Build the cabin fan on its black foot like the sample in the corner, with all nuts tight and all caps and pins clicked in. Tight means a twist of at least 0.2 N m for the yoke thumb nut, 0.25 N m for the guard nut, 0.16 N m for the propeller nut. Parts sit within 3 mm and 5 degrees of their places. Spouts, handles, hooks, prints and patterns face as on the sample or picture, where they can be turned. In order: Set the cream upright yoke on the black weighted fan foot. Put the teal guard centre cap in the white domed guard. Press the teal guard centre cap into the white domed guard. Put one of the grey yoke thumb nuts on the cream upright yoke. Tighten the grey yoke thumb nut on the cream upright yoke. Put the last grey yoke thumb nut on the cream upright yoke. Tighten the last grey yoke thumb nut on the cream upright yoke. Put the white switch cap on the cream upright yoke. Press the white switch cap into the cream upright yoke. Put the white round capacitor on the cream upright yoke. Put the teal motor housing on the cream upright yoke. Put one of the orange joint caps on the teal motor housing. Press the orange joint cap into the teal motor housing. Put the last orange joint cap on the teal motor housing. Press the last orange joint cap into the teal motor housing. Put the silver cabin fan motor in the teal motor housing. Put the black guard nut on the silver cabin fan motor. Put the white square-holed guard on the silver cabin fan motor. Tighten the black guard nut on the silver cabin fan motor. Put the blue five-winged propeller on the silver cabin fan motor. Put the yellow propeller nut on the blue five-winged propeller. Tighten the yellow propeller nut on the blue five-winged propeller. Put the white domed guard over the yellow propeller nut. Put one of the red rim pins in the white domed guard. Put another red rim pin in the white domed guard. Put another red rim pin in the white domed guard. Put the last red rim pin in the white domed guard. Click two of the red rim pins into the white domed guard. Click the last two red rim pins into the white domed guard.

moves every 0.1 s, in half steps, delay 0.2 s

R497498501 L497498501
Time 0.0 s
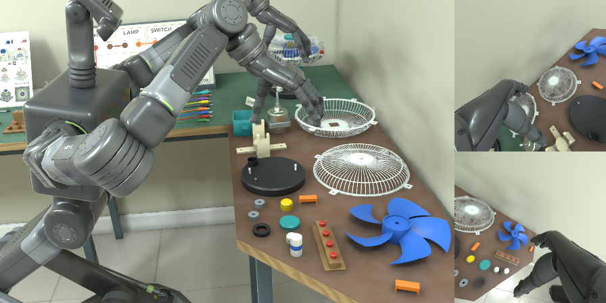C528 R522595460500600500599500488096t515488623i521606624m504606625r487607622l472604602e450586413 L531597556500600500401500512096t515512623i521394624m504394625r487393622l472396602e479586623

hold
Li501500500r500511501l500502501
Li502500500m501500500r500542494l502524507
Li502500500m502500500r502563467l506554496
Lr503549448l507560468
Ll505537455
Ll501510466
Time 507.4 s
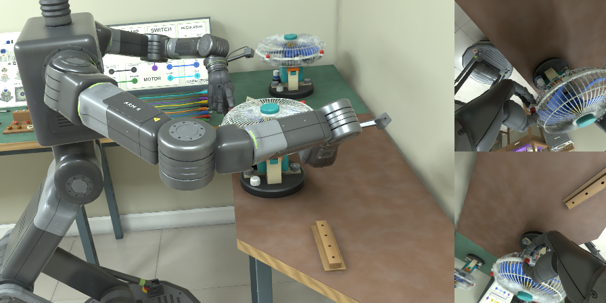C528 R543629501485510598501599490016t516531623i525562625m507562625r490541558l478540553e477593425 L495629551514512402502401488016t515470623i523439625m507439624r491461559l478461553e432609649

R500498496r500499504l501500503 L497500507i500489500m499489501
R501498485r500498503l500500503 L494500517t500504501i500496501m499497501
R493496468500502500500i500501500m499501501r500500502 L502498534500502500500i500501500r499500502l500500502
R479494450500504500500r500500502l500500502 L515494552500504500500
R455492441500508500500r500501503l501499503 L537490562498506499500r500500502
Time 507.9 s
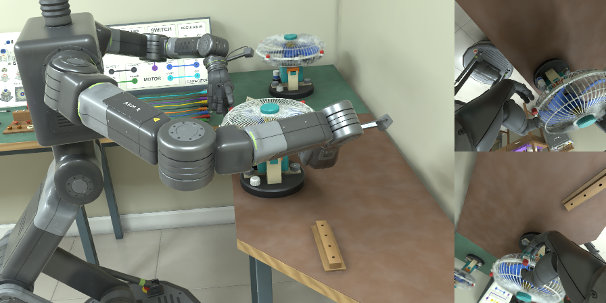C528 R543629498486510598501599490037t515521624i524573625m507572625r490539563l478540557e476592424 L495629555514512402502401488038t515480625i523426626m507427625r490461563l478461557e430608651

R432488439500512500500 L563488563498510499500l501500502
R412486447500514500500l500499501 L583488553498512499500r500499501
R402486460499514497500 L595486538500512500500r500499501e568480459
R395488479500514500500 L601488521500510500500
R393488498500514500500l501500500 L602490504500510500500
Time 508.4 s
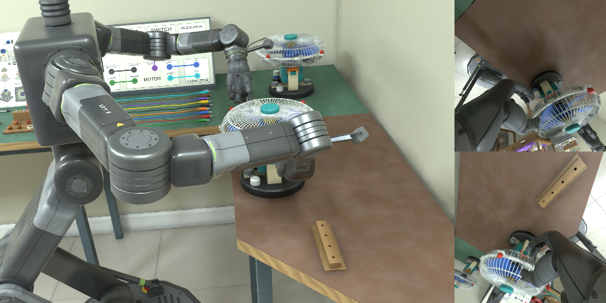C528 R525627484497511599500599489037t515520624i524573625m506573626r490540566l478539560e455586407 L513627568505511401501401489037t515480625i523427625m507427625r490460566l479461559e439606646

R397490517500514500500 L597494486500510500500
R408494531500512500500 L589496471501508498500
R417500540500510500500 L580500463501508498500
R432504541500510500500 L563506461500506500500
R448508540500508500500 L547510461500504500500
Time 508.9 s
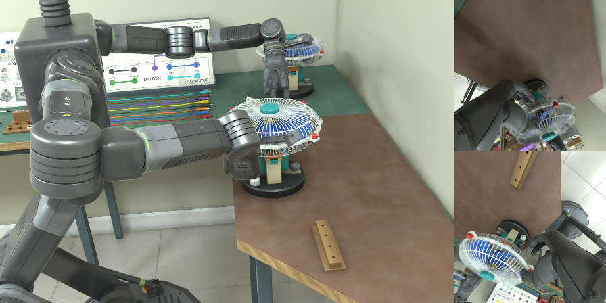C528 R501625489509511599499599489037t515520624i524573625m506573626r490540566l479539560e435575399 L537625564495510401499401490037t515480625i523427625m507427625r490460566l479461559e460598622

R467508537500506500500 L531510464500502500500
R483508536 L515510467
R493504534 L504508473503500499500
R499500530 L500502476
R499498521500500500500 L497498483500500500500
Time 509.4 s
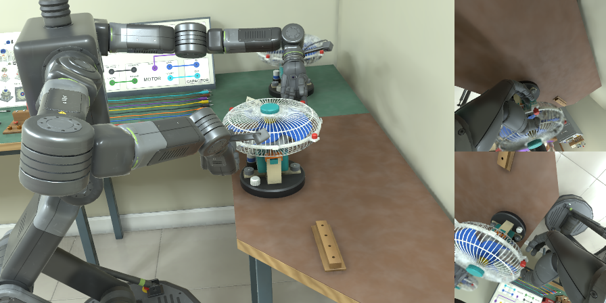C528 R494628498514511598498599490037t515520624i524573625m506573626r490540566l479539560e436576399 L544628554492510401499401490037t515480625i523427625m507427625r490460566l479461559e468593603

L497498492
hold
hold
hold
hold
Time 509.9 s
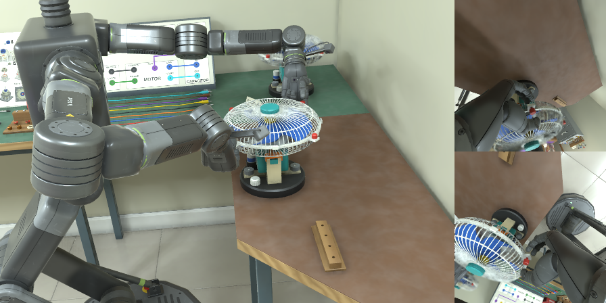C528 R495628501514510598498599490037t515520624i524573625m506573626r490540566l479539560e438577399 L544628551492511401499401490037t515480625i523427625m507427625r490460566l479461559e468593602

hold
hold
R497500501
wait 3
R498500504501500498500t500503500i500497500m500495499 L497500501498500499500t500495500i501503500m500504500
R498502504t500504500i500496500 L495502502496498500500t500494500i501504500m500505500
R498502504503500499500i500495500m500495500 Lt500494500i500505500m500505500
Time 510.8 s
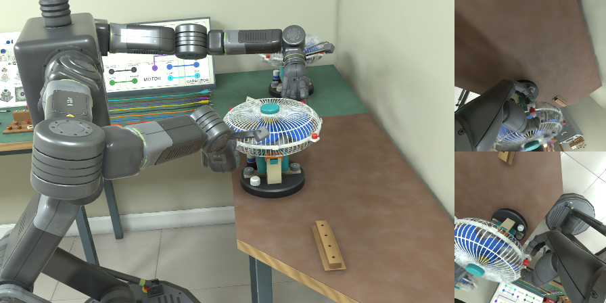C528 R495628501514510598499599490036t515521624i524572625m506571625r490540566l479539560e438577399 L544628551492510401499401490035t515479625i523428625m506428625r490460566l479461559e468593602

Rt500503500i500496500m500496500 L496498500t500495500i500505500m500505500
R499498502i500496500m500496500 Lt500495500i500505500m500505500
Rt500503500i500495500m500495500 Lt500495500i500505500m500505500
R499496502498500499500t500503500i500495500m500496500 L497498501503500499500t500500499i500505500m500506500
R499496502497500501500t500503500i500495500m500496500 L496498500t500500499i500505500m500506499
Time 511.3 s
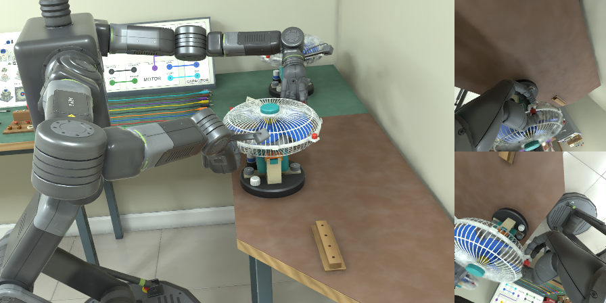C528 R495629501514509599499600491024t515526624i524565625m506564625r490540566l479539560e438577400 L544629552493509401499400491021t515472625i524436625m507435626r490460566l479461559e467595604

R497496501497500501500t500498500i500495500m500495500 L496496500502500501500i500505500m500507499
R499498502497500501500i500495500m501500500 L496496498502500501500i500503500m499506499
Rt501512497i499495498m500495497r500500499l500500499 Li499500500m499503500
Rt503530490i497487494m499487493r500500497l500500498 L494494499t501486497i498507498m499506497r500500499l500500499
Rt506545478i496478489m499479488l500500497 L494494499500502500500t504468489i497515494m499514493r500500497l500500498
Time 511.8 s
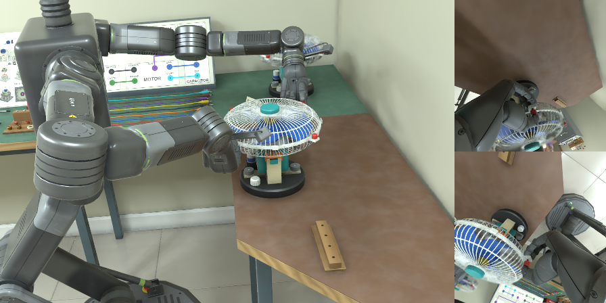C528 R495629501514511598498599489019t515526624i524560626m506560625r490540566l479539559e438578400 L544629552493511401499401489019t515474625i524440626m507440626r490460566l479461559e467595605

R499496502t507547474i496475488m499477487r500500497 L494496499t507454476i496524489m498523487l500500497
Ri498474487m500475486r500500497l501500498 L495498497500500500500t507451471i496526486m498525485r500500497
R495496502t507540477i499473487m501475486l501501498 Lt506455473i495527486m497526485r500500497l501500498
Rt507541476r500500497l501501498 Lr500500497l501499498
Ri496475487l500500498 Lr500500497l501499498
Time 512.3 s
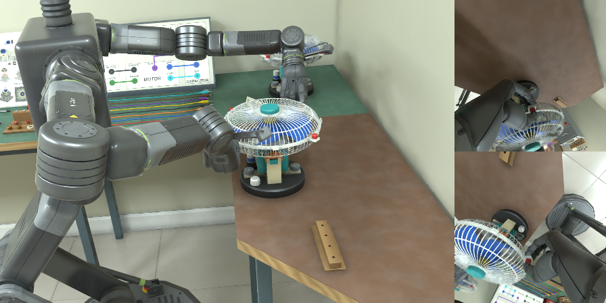C528 R495629501514511598498599489009t515534623i523558625m506558624r491540561l479540555e439578400 L543629552493512401499401488009t515467623i523442625m507442624r491460562l479461556e467595605

Ri495476488r499500497l500500498 L496494498r500500497l500500498
hold
Rt505542475m498477486r500501498l500501498 Lr499499498l500500498
Rt504537480i496481491m499481489 Lt506460478i495522489m498521488
R498496504t502530486i496485494m499485492r500501499 L496496498t504467484i496519492m498518491r500499498l500499498
R501496503501498498500t500523491i496489496m500488494r499501499l500501499 L496496503t503474489i496515494m499514493r500499498
